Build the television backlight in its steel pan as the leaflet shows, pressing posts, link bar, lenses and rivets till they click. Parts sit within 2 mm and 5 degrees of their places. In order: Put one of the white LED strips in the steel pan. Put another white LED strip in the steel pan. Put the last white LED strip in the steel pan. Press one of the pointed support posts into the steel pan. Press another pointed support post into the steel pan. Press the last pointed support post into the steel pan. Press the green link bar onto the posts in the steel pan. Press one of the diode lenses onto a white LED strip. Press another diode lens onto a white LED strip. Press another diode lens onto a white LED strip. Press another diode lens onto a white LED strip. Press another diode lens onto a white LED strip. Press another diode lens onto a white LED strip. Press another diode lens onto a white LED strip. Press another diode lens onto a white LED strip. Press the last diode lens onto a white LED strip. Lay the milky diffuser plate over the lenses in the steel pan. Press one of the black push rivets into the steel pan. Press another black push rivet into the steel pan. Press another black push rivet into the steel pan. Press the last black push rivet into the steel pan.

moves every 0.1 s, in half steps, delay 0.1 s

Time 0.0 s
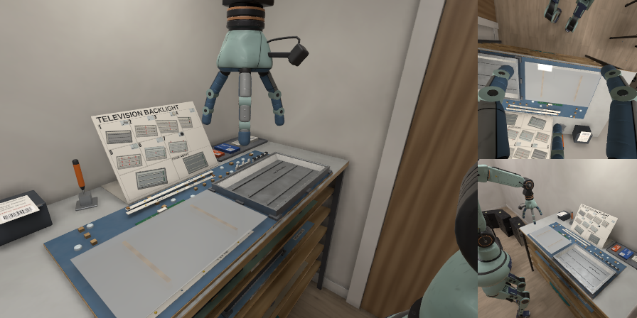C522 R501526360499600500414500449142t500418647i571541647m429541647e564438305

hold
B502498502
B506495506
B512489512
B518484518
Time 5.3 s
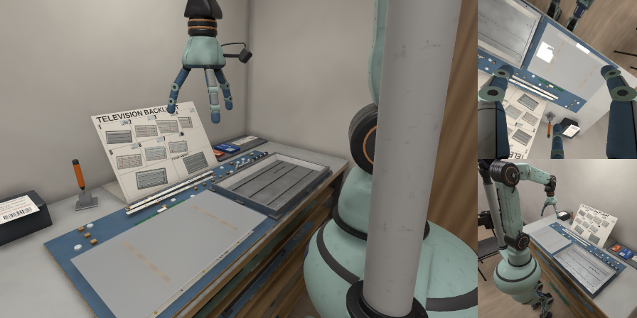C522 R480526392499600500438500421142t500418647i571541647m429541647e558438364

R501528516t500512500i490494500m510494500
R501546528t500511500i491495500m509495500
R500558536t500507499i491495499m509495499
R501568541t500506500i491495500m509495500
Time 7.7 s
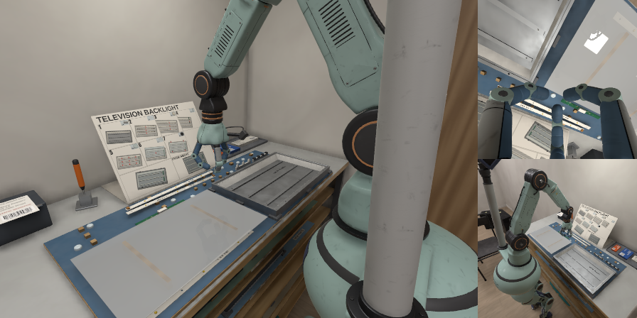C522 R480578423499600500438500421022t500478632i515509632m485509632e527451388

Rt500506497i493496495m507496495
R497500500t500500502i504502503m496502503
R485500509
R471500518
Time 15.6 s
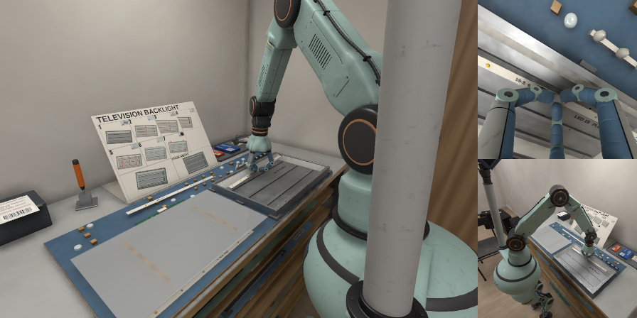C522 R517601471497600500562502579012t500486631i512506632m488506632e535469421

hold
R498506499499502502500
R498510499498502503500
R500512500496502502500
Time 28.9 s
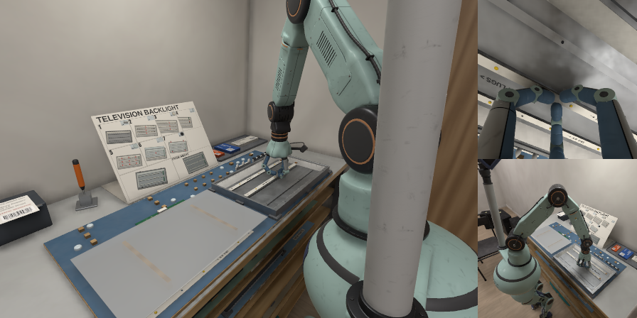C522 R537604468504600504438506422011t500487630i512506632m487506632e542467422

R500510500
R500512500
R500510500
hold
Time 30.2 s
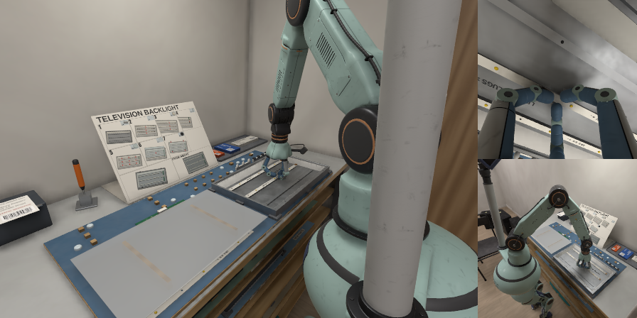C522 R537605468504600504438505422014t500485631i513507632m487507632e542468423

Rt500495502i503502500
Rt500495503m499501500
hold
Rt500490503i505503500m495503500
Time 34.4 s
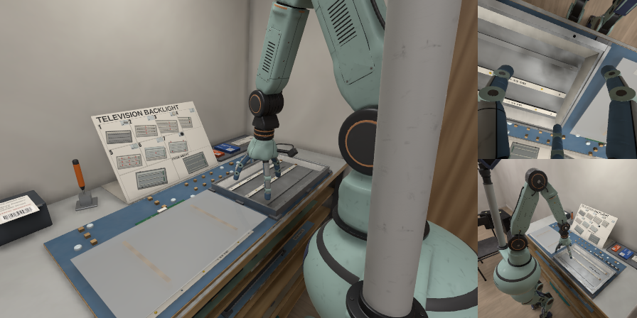C522 R515590425498600507423503436142t500418647i571541647m429541646e536448391

R441500416498512506500
R441500416498512506500
R442500412499514504500
R443500408499514504500
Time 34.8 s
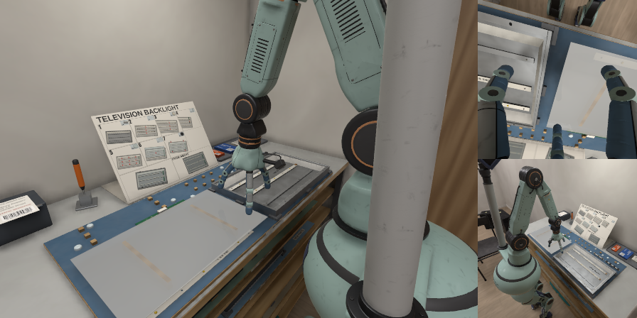C522 R503590407496600507417500444142t500418647i571541647m429541647e532447383

R445502404499512504500
R451502404498512506500
R452502402498512506500
R456502403499512504500
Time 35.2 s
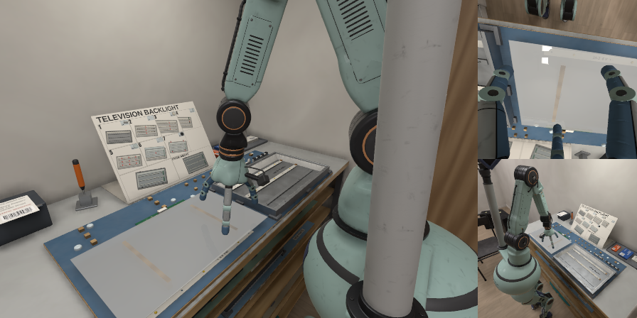C522 R491589386493599507412497452142t500418647i571541647m429541647e528447374

R461504404499512504500
R468506414499510504500
R479508433499508504500
R492518458498506503500
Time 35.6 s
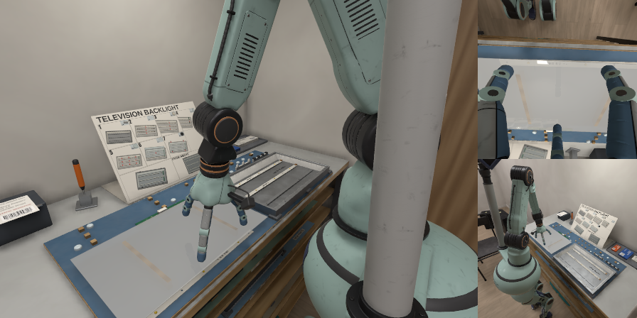C522 R483590366491599508408495460142t500418647i571541647m429541647e523448365

R503524482
R506516495
hold
hold
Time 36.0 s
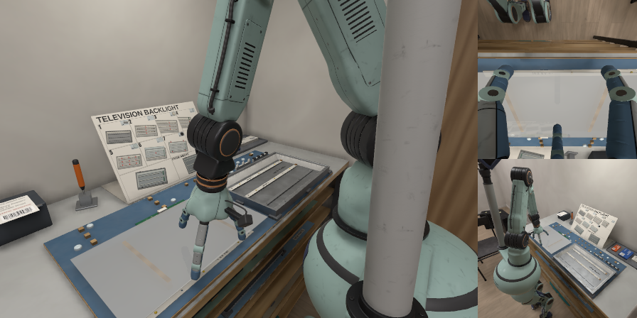C522 R483593360490599507407493463142t500418647i571541647m429541646e518450363

hold
hold
hold
R499510502
R500520503
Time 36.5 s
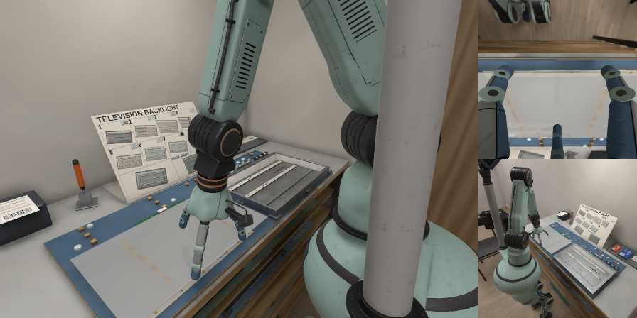C522 R483594360489599507408493463142t500418647i571541647m429541646e518450363

R500526503
R499526502
R494518505
R487506510
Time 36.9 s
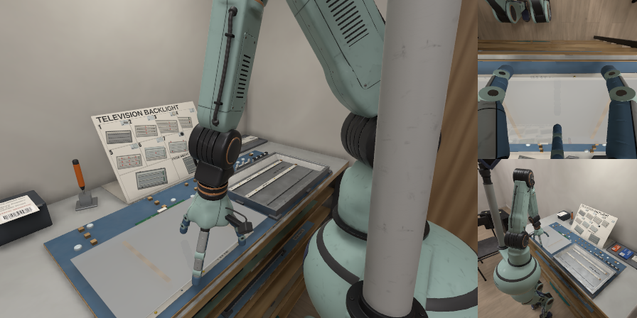C522 R483599360490599507408493462142t500418647i571541647m429541647e512454363

R482502517
R473500522
R464500527
R458500531
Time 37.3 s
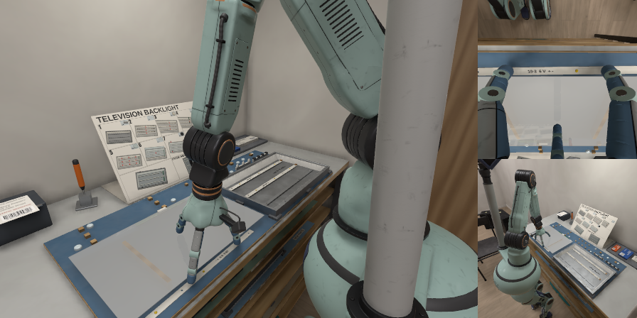C522 R479600363490599507408493463142t500418647i571541647m429541647e511455365

R462500529
R466498527
R473498522
R482498514
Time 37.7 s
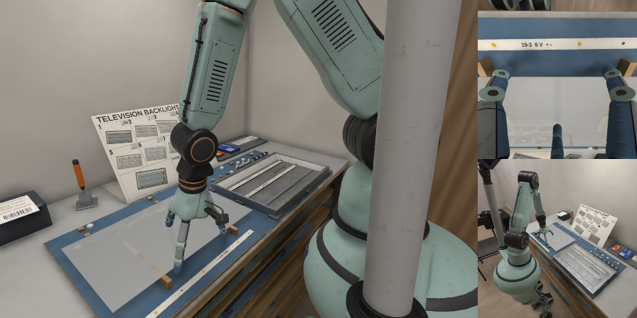C522 R470599370490599507408493463142t500418647i571541647m429541646e509457369

R492500507
R499498502
R504490498
R506482495
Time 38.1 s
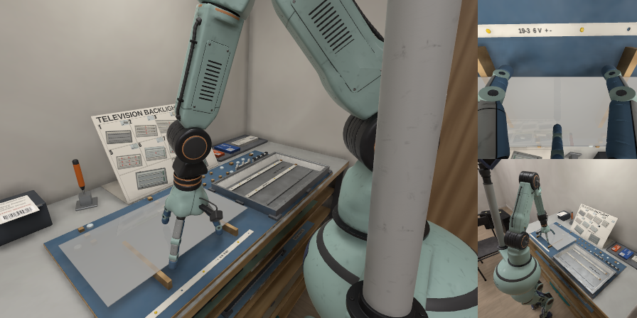C522 R468599372490599507408493463142t500418647i571541647m429541646e508457369

R504476495
R501476498
R500484500
hold
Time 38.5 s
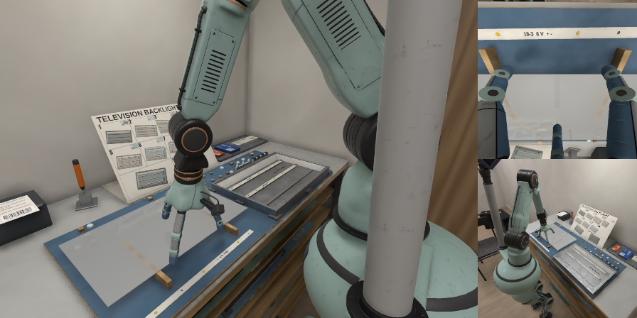C522 R469594371489599507408493463142t500418647i571541647m429541646e513454368

hold
hold
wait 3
R502488497500498500500t500512500i490494500m511494500
R505476494500496500500
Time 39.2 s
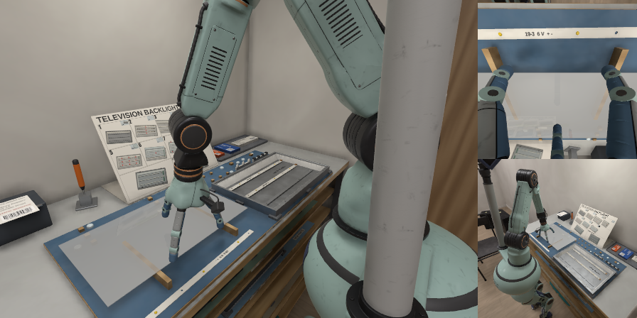C522 R469594371490599507408493462142t500418647i571541647m429541647e514453368

R506482495501494498500t500511499i491495499m510495499
R505496496500494497500t500507499i492495499m509495499
R504500495t500506500i491495500m510494500
R504500495500496500500t500505500i490494500m511493500
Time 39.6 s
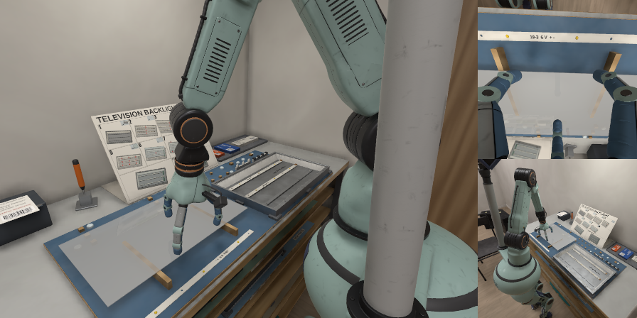C522 R470591370490599507409494459120t500432646i559534647m442534646e516451367

R504500495500494500500t500506500i490494500m511493500
R504500495500496497500t500507500i490494500m511494500
R504500495500496497500t500508500i490494500m511494500
R504500495500496500500t500508500i490494498m511494495
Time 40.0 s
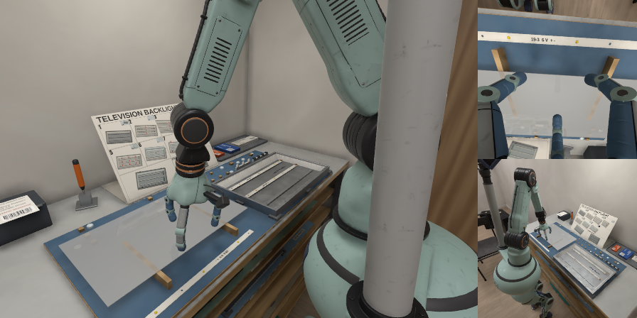C522 R471591369491599507410495456095t500439647i547527647m455526646e517451367

R505500494500496500500t500509500i490494494m510494491
R505500494498494499500t500509500i490494490m512493487
R504500495498494499500t500509500i489493488m510494490
R505500496501496498500t500512493i490494491m510494494
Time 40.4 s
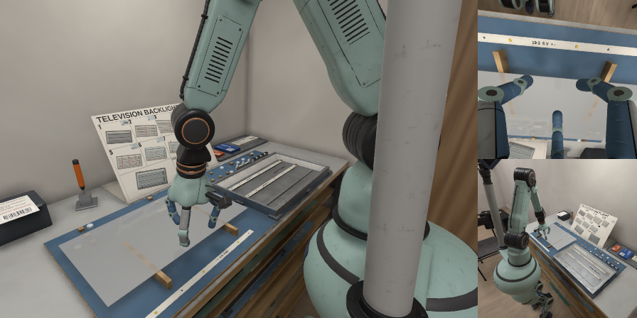C522 R472591368491599506412495453067t500450647i534520641m469518638e517451367

R504500495501496498500t500512490i490495495m509495498
R504500495498496499500t500512488i491495499m509495500
R504500495498496499500t500511491m504498500
R505500496498496499500t500509495i496497500m504498500
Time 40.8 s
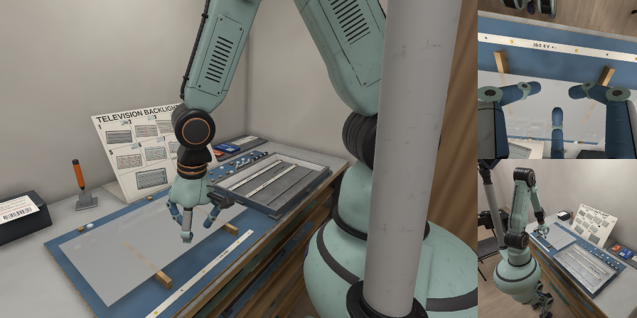C522 R473591367492600506413496450040t500465637i522513633m480512633e517451366

R505500496500494500500t500507499i496497500
R504500495501494498500t500505500
R505500494500496497500t500505500m501499500
R505500494498496499500t500503499i499500499
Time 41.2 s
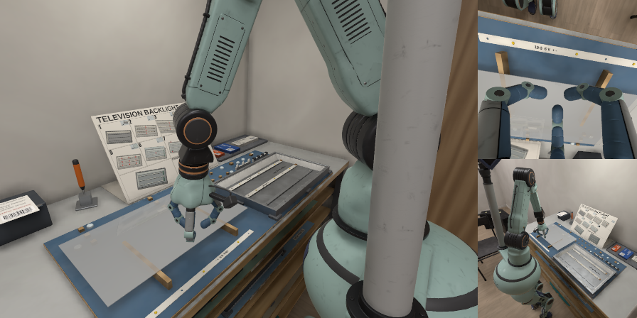C522 R474591366492600505416496447026t500475633i517509633m484510633e518451366

R506500495498494499500t500505498i495497496m505497497
R506500495500494497500t500504500i499500500m501500500
R505500494501494498500t500504498i494497497m505497497
R506500492500494500500t500502501i502501502m498501502
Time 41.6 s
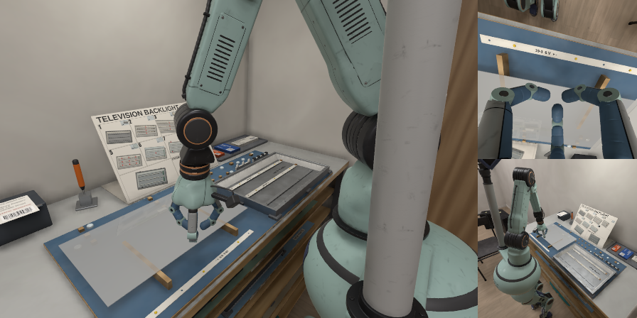C522 R475591364494600504418497443018t500480632i514508631m486508631e518450366

R506500492498494499500m498501501
R505500494498494499500
R504500495498494499500
R505500494500494497500i501501500
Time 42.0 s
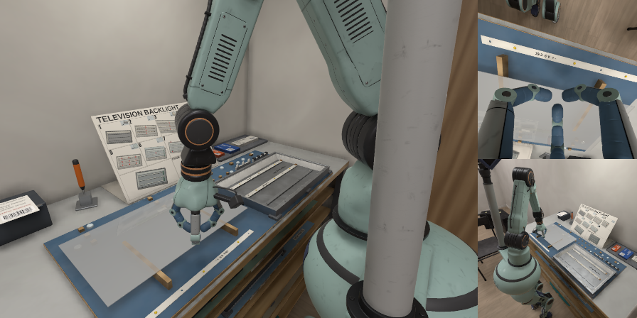C522 R476591363494600504420497440019t500482632i515508633m485509632e518450365

R506500495501494498500
R506500495500494500500
R505500494498494499500
R505500494498494499500
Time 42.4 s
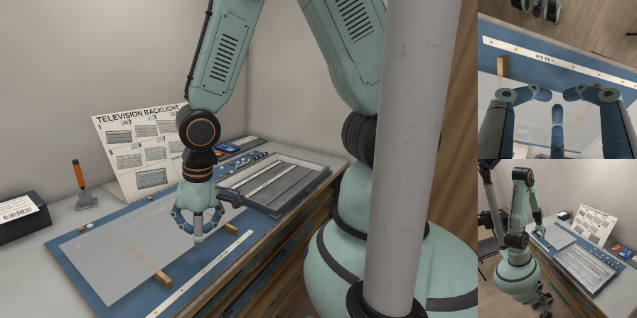C522 R478591361495600503424498436020t500482633i516509633m485509632e519450365

R505500494498494499500
R505500494498494499500
R506500495501494498500
R509502492500492497500
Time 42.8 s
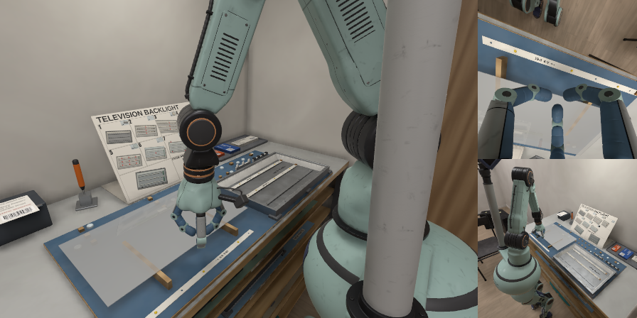C522 R479591360496600502426498433020t500482633i516509633m485509632e519450364

R519512479498480496500
R525526471496472495500
R520536478495478496500
R509540489
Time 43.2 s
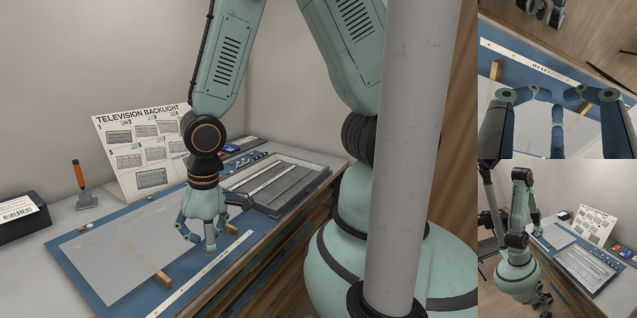C522 R483593356498600501436500423020t500482633i516509633m485509632e517451363

R501536498500498500500
R500528500
R500516500
hold
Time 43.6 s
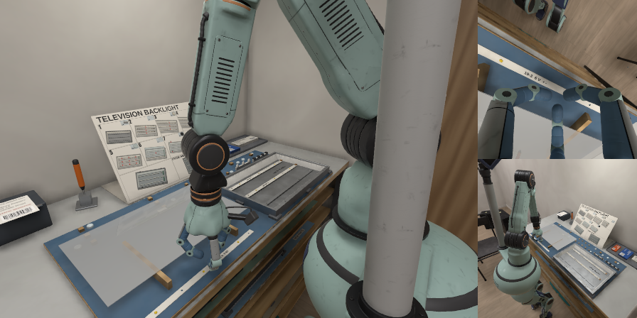C522 R484601355499600500439499420020t500482633i516509633m485509632e510456362

hold
hold
hold
R504510505
R507518508
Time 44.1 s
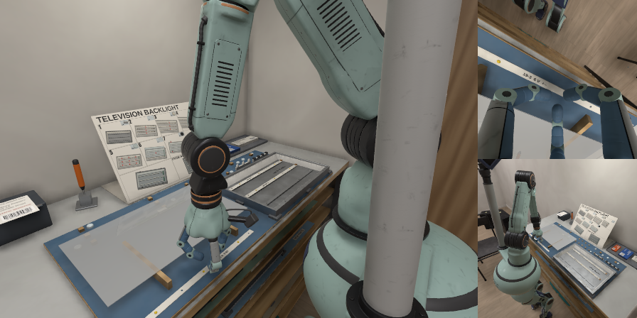C522 R484602355499600500439499420020t500482633i516509633m485509632e509456362

R505522506
R502522501
R500518500
R500514500
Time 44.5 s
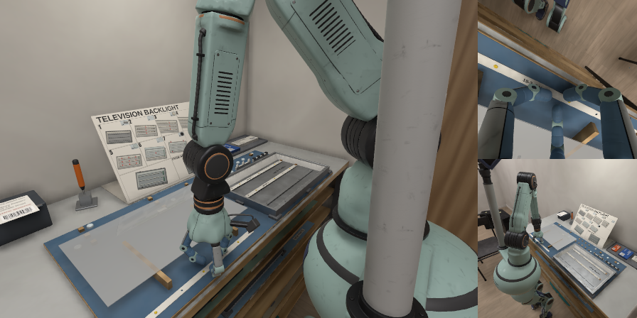C522 R485606356499600500439499421020t500482633i516509633m485509632e505459363

Rt500499501
Rt500498502
R498506499t500498503
Rm500500501
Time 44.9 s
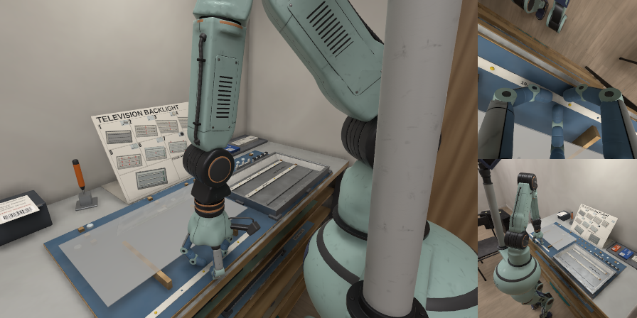C522 R485607356499600500439499421019t500483631i516509632m484509632e504460363

Rt500498504
Rt500497504i500499501
R498506499498500499500t500502503i497498501m504498501
Rt500502502
Rt500503501i496498500m504498500
Rt500498501i499499499m501499499
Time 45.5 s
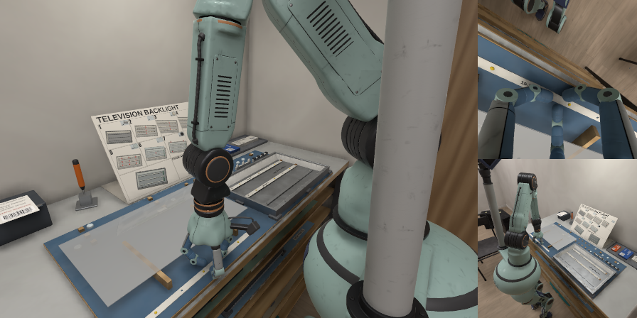C522 R485607356499600500439499421015t500486631i514508633m486508633e504460363

Rt500499500i497498498m504498498
Ri496498497m505498497
Rt500501501
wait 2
R500498503
R500488503
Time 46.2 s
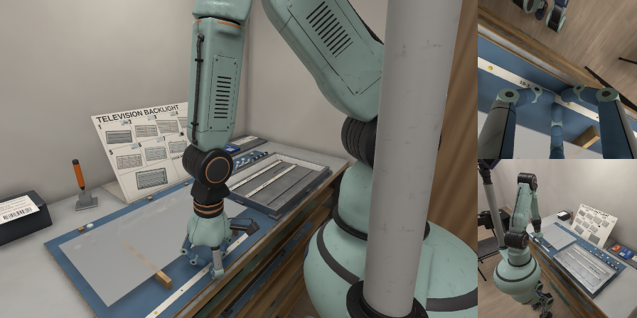C522 R485607356499600499439499421013t500487630i514507632m486507632e504460363

R500478500t500499500
R500470500
R500460500
R500452503500502500500
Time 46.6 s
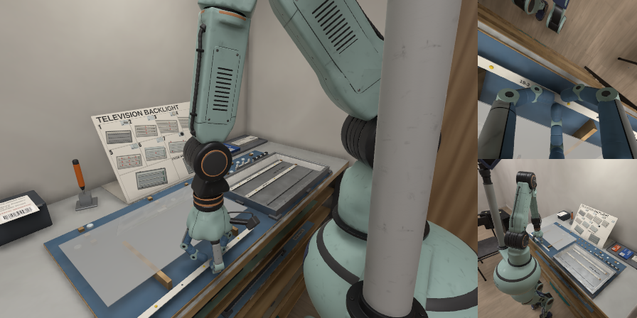C522 R485603356499600500439499420013t500486631i514506632m486506632e508457363

R505450516500510500500
R510454536500520500500
R515472562500534500500
R520492582500546500500
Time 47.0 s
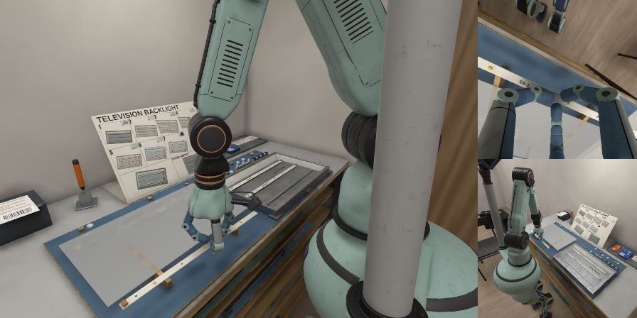C522 R486592362498600500431499428013t500486630i514506632m486506632e521449367

R521500590501552498500
R522500593501554498500
R522500593502554501500
R523500591502554501500
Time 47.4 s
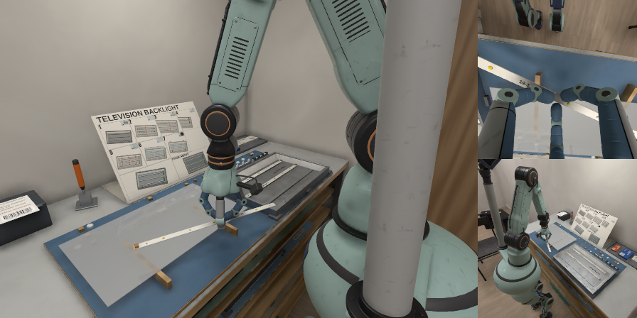C522 R491592382499600499408499460013t500486630i514506632m486506632e524449376

R525500592501556498500
R525500592501558498500
R526500591502558501500
R529500590502560501500
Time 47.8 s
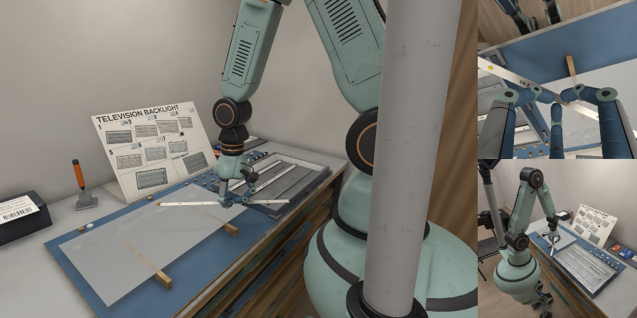C522 R495591399499600500400499497013t500486630i514506632m486506632e527449383

R533500589501566498500
R537500587501570498500
R540500579500574500500
R546500568500574500500
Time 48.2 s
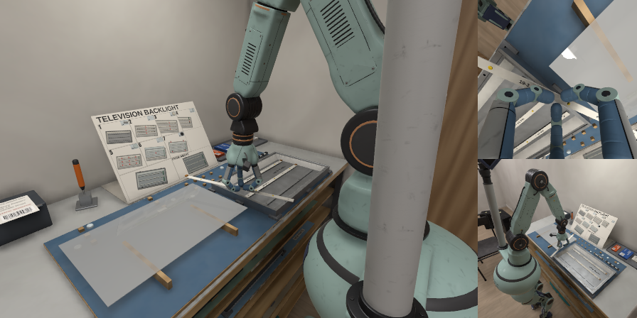C522 R503591421498600500414498551013t500486630i514506632m486506632e531451393

R549500558500576500500
R552500548500576500500
R556500538500576500500
R561500532500576500500
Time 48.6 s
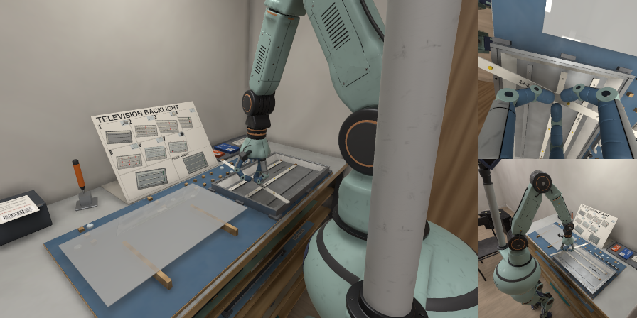C522 R513591432498600500450499586013t500486630i514506632m486506632e535452397

R565500530498576499500
R566500529498576499500
R568502527498574499500
R569502528498572499500
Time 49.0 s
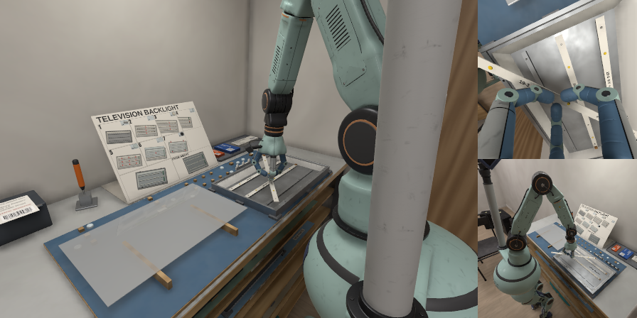C522 R527591439497600500507500600013t500486630i514506632m486506632e541452401

R564508529498570499500
R556518526498560499500
R536530515501538498500
R515538507501518498500
